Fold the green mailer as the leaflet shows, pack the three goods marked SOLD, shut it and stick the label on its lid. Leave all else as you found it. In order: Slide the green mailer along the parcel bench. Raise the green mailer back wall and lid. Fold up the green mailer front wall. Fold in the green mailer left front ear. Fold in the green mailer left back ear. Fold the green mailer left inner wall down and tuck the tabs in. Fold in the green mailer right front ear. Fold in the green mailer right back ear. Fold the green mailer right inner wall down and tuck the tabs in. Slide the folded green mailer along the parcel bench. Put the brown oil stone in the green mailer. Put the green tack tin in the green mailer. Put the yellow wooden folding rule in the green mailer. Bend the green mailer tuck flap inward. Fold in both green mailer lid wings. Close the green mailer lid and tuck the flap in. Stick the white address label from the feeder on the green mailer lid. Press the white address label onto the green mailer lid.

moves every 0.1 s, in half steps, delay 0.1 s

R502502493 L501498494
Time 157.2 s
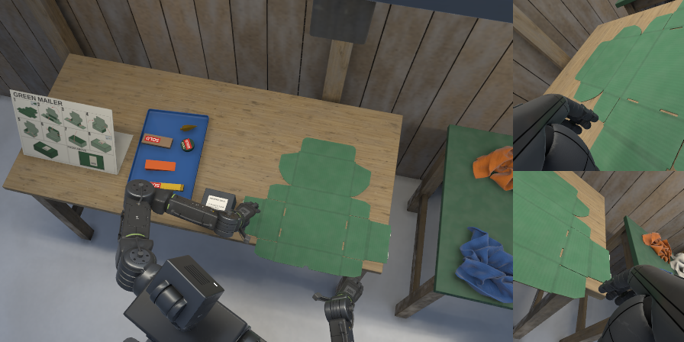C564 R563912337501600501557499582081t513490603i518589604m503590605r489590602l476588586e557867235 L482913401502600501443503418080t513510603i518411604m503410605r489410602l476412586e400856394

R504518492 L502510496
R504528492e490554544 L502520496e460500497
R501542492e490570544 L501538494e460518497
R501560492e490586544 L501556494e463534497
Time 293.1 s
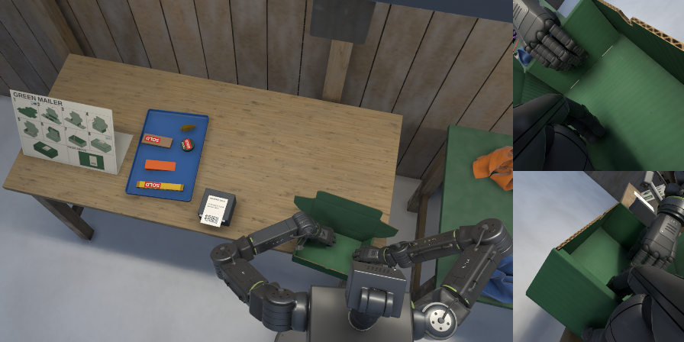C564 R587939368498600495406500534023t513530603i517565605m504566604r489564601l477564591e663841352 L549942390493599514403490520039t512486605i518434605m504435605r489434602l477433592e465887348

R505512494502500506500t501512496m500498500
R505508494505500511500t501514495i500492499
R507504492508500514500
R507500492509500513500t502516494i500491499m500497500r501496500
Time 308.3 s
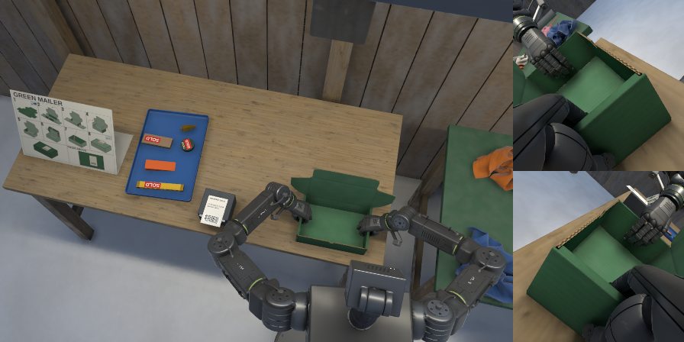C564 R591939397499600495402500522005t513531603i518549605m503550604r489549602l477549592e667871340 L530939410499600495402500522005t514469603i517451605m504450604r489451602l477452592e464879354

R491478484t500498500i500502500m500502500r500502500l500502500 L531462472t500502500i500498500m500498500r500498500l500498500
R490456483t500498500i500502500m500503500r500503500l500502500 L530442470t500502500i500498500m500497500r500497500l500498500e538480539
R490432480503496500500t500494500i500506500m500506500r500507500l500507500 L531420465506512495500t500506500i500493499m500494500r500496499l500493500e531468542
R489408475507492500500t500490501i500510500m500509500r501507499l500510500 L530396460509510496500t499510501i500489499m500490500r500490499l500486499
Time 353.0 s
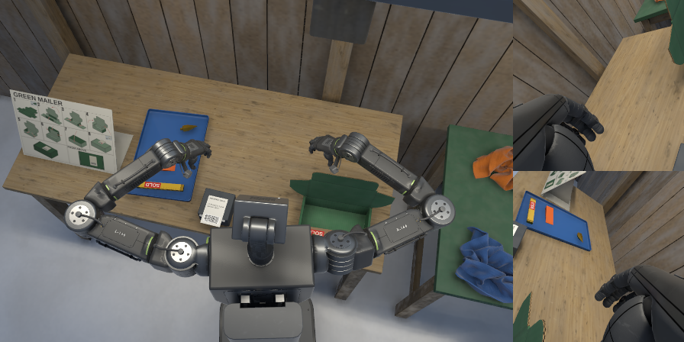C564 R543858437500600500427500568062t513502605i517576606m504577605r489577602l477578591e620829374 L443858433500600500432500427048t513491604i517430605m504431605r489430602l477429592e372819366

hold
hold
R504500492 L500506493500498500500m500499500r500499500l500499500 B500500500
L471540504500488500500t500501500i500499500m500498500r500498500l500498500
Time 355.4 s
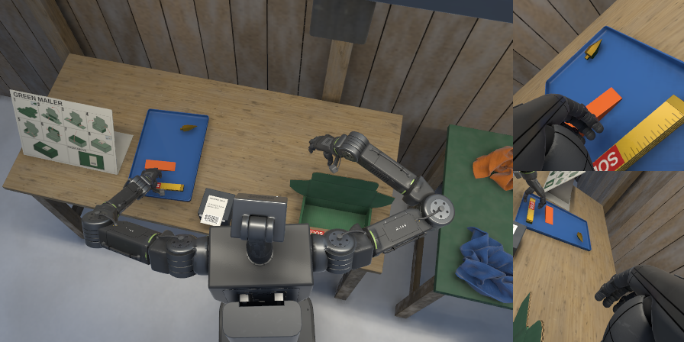C564 R542858437500600500427500568062t513502605i517576606m504577605r489577602l477578591e620829373 L389935447501600499492499400050t513492604i517429605m504429605r489428602l477427592e375842366

hold
hold
L511500492
L512500493
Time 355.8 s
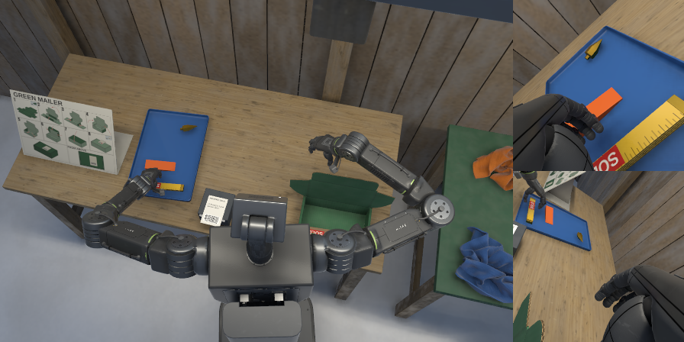C564 R543858437500600500427500568062t513502605i517576606m504577605r489577602l477578591e620829373 L389935447501600500492500400050t513492604i517429605m504429605r489428602l477427592e375842366

hold
L512500493
hold
hold
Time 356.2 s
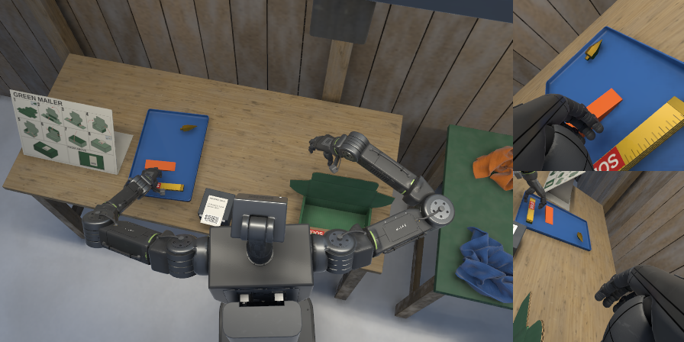C564 R543858437500600500427500568062t513502605i517576606m504577605r489577602l477578591e620829373 L389935447501600500492500400050t513492604i517429605m504429605r489428602l477427592e375842366

hold
L510518493500500503500t500495500i500504500m500504500r500505500l500504500
L508534494t500494500i500505500m500505500l500505500
L510544493i500505500m500505500r500505500l500505500
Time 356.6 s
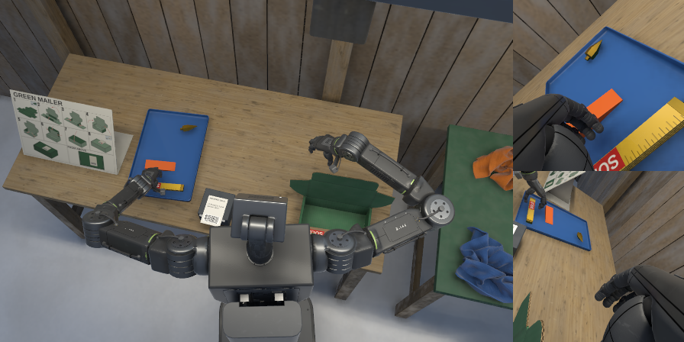C564 R543858437500600500427500568062t513502605i517576606m504577605r489577602l477578591e620829373 L390935447501600500492500400049t513491604i517430605m504429605r489429602l477428592e375842366

L508540491t500496500i500505500m500505500r500505500l499504500
L510528490t500496500i500505500m500505500r500505500l499505500
Li500505500m500505500r500505500
Lt500497500i500505500m500505500r500505500l500505500
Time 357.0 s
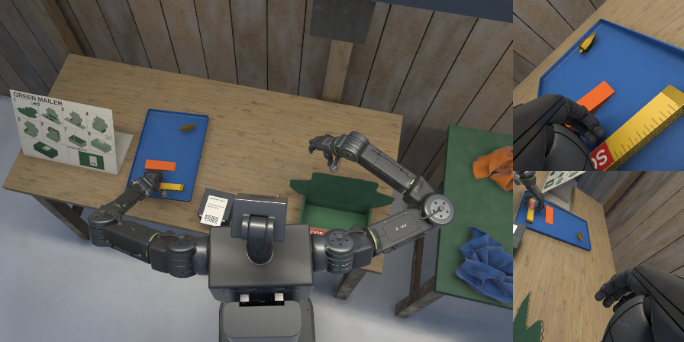C564 R542858437500600500427500568062t513502605i517576606m504577605r489577602l477578591e619829373 L389942448500600499492499400036t513485604i517436605m504436605r489436602l477434592e378846368

Lt500496500i500505500m500505500r500505500l500505500
Li500505500m500505500r500505500l500505500
Lt500496500i500505500m500505500r500505500l500505500
Lt500496500i500505500m500505500r500505500l500505500
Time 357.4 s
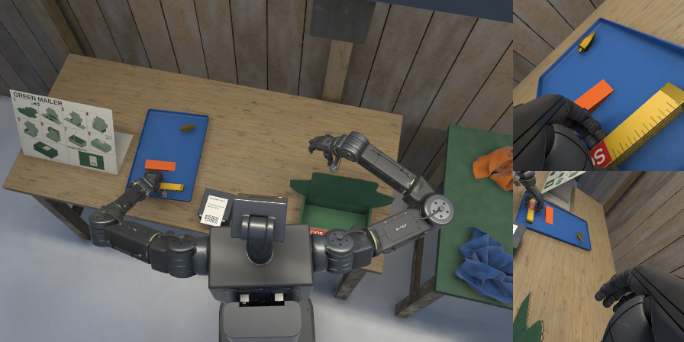C564 R543858437500600500427500568062t513502605i517576606m504577605r489577602l477578591e620829373 L389942448500600500492500400026t513481604i517442605m504442605r489442602l477440592e378847368

Lt499500500i500501500m500501500r500506500l500506500
Lt500491498i500504499m500502499r500501500
Lt501481495i500508497m500503498r500503499
Lt502475492i500511496m500506497r501504499
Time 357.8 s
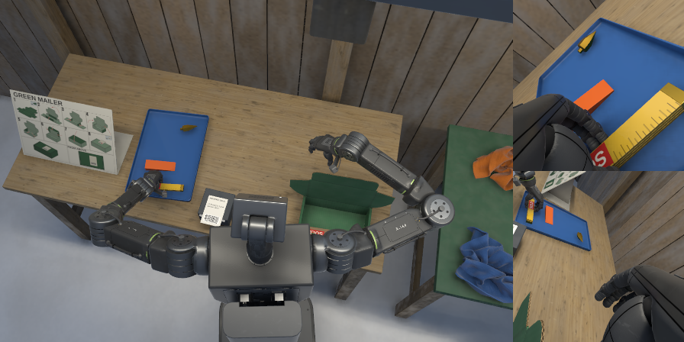C564 R543858437500600500427500568062t513502605i517576606m504577605r489577602l477578591e619829373 L389942448500600499492499400024t513482605i517445606m504445605r489446603l477447592e378847368

hold
L510496490t502476492i499513496m500507498r501504499l500502500
L510490490t501477492
L510478490r500504498
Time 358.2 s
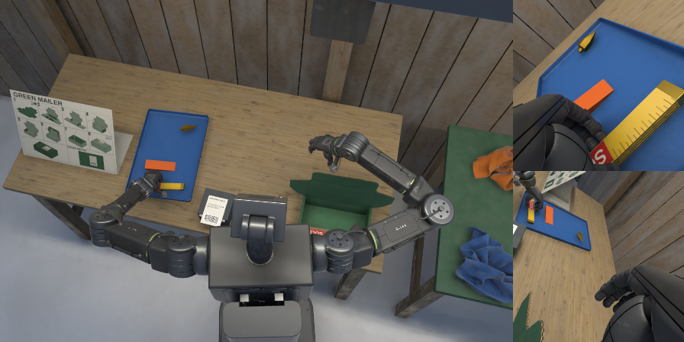C564 R542858437500600500427500568062t513502605i517576606m504577605r489577602l477578591e619829373 L389942448500600499492499400021t514479604i518445605m504445605r490446603l477448592e378847368

L510464490i500514496
L510446490
L510430490500500500500
L517416490500502500500
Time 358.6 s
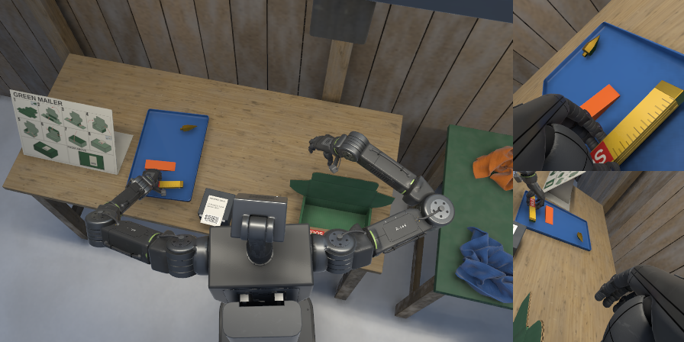C564 R542858437500600500427500568062t513502605i517576606m504577605r489577602l477578591e620829373 L389937448500600500492499400021t514479604i517445606m503445605r489447602l477450592e376844367

L534408485500506500500
L553402481500512500500
L575396477500520500500t499477492r501503499
L590392474500526500500
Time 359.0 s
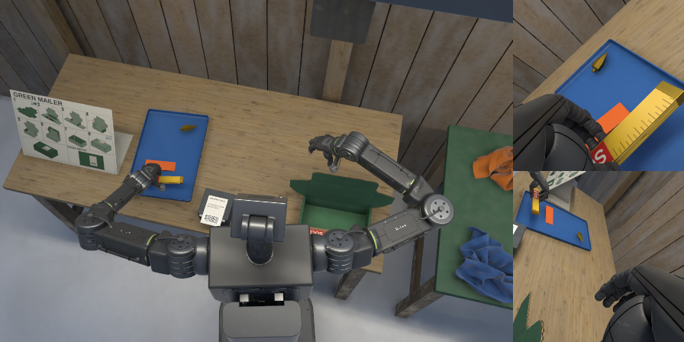C564 R542858437500600500427500568062t513502605i517576606m504577605r489577602l477578591e620829373 L392922447499600500489500401021t514479604i517445606m503445605r489447602l477450592e372836362

L601386473500530500500
L606382469500534500500e496464501
L611376468500538500500e497468502
L614374469498540501500
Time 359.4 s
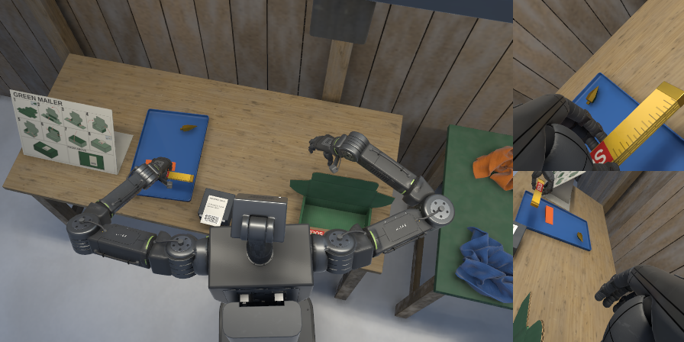C564 R543858437500600500427500568062t513502605i517576606m504577605r489577602l477578591e620829373 L407904444499600501474501403021t514479604i517445606m503445605r490446602l477450592e370830358

L614372469497540500500
L615370468497542500500
L615370468499542498500
L615370468499542498500
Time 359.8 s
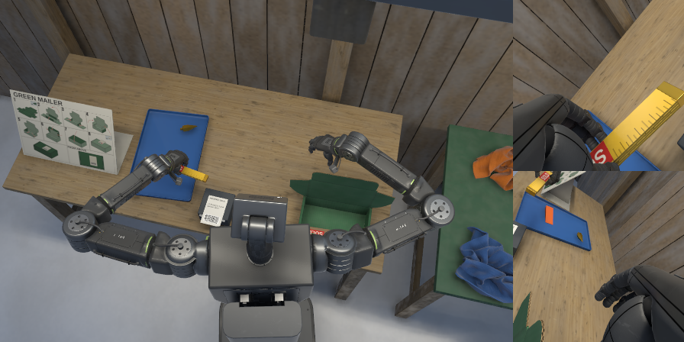C564 R543858437500600500427500568062t513502605i517576606m504577605r489577602l477578591e619829373 L424883439499600501454500411021t514479604i517445606m503445605r490446602l477450592e370825358

L615370468500542500500
L597390473500534500500
L563430481500522500500
L532466489
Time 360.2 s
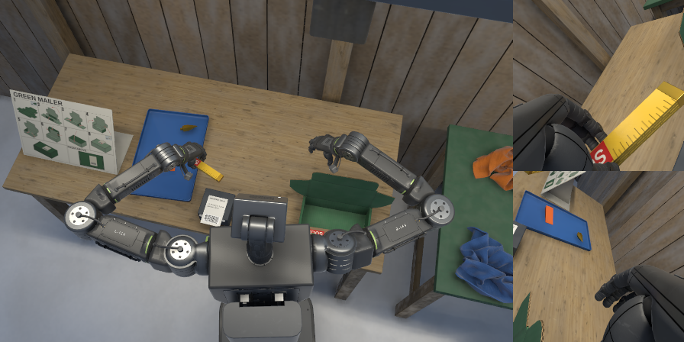C564 R543858437500600500427500568062t513502605i517576606m504577605r489577602l477578591e619829374 L441863435499600501436500423021t514479604i517445606m503445605r490446602l477450592e372821366

Lt498477492i500514495r500503499
hold
hold
hold
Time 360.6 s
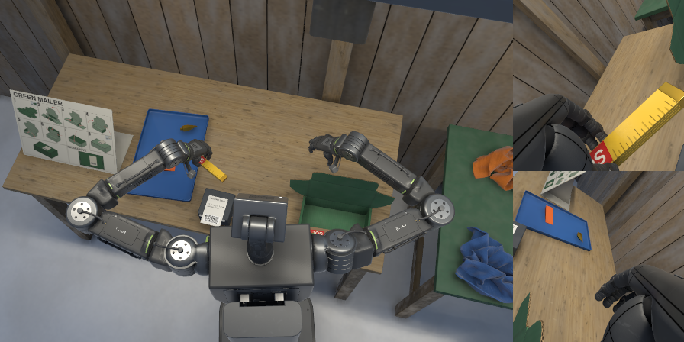C564 R542858437500600500427500568062t513502605i517576606m504577605r489577602l477578591e619829374 L445859434499600501432500426021t512479604i518445605m503445605r490446602l477450592e373820368

L506500498
B497498497
B491491492
B481482484
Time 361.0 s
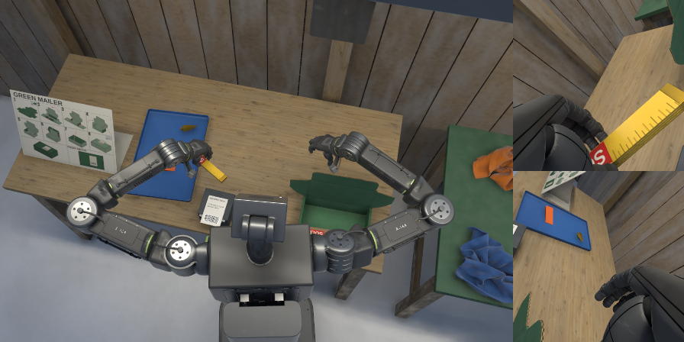C564 R543858437500600500427500568062t513502605i517576606m504577605r489577602l477578591e620829373 L445859434499600501432500427021t512479604i518445605m503445605r490445602l477450592e373820368

Lt501477493i499513496 B471472479
B464464475
B461459471
R507484452 L510484443503504500500 B458457467
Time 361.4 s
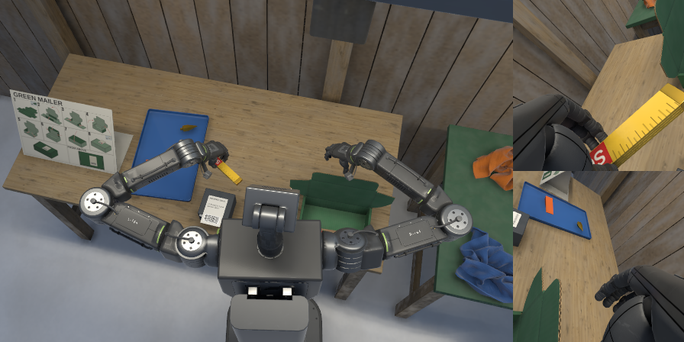C564 R560860428501600497432502573062t513502605i517576606m504577605r489577602l477578591e635826348 L462861432499600499429499430021t512479604i518445605m503445605r490445602l477450592e385820361

B456457467
R475498486 L510506466497514500500 B458460468
R480500493 L515508469497514500500 B462464470
R484498485503492500500 L515504467498512501500 B468469474
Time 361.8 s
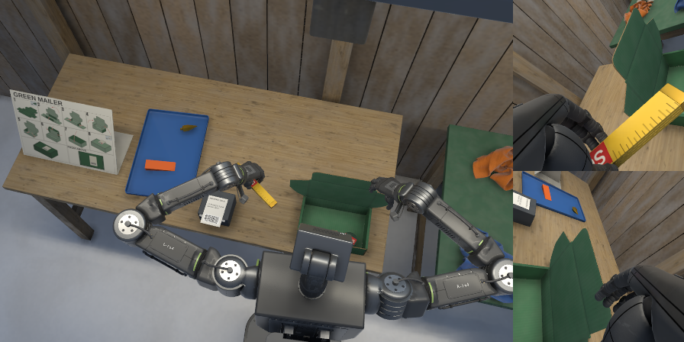C564 R591858398500600499441500581062t513502605i517576606m504577605r489577602l477578591e655827316 L491858411499600501423500436021t512479604i517445605m503445605r490445602l477450592e406820349

R481496477503492500500 L513500463 B475475480
R475496473503490498500 L508500464500510500500 B483484487
R471498477 Lt502476492r500503499 B492493494
R469498485
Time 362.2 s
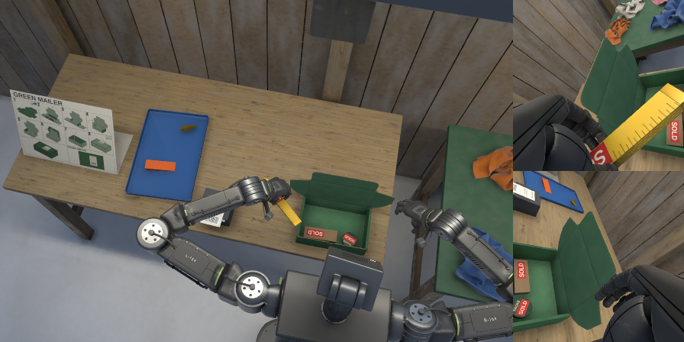C564 R607858380499600500445500584062t513502605i517576606m504577605r489577602l477578591e666827296 L510858398499600501418499443021t512479604i517445605m503445605r490445602l477450592e419820343

R471498491502492499500
hold
L508496477
L512494469
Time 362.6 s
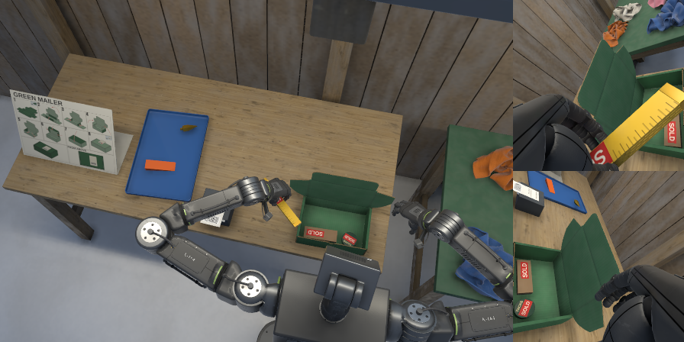C564 R604858381501600499444501583062t513502605i517576606m504577605r489577602l477578591e666827295 L508859399500600500417499444021t512479604i517445605m503445605r489445602l477450592e419820343

R490498473 L512496466
R482498476 L511500467
hold
hold
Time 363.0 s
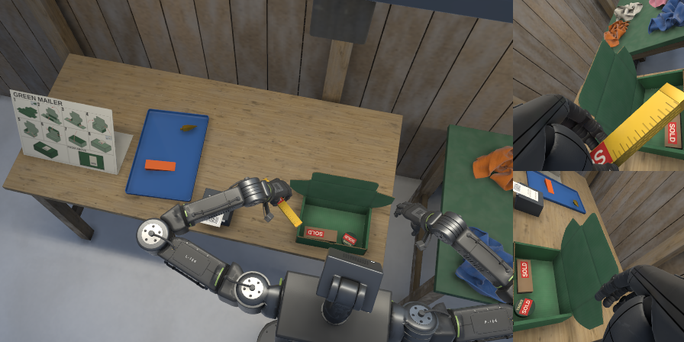C564 R605858379500600500444500583062t513502605i517576606m504577605r489577602l477578591e666827295 L509859398499600500418500443021t512479604i517445605m503445605r489445602l477450592e419820343

hold
hold
L509500471501508502500
L514504472500504500500
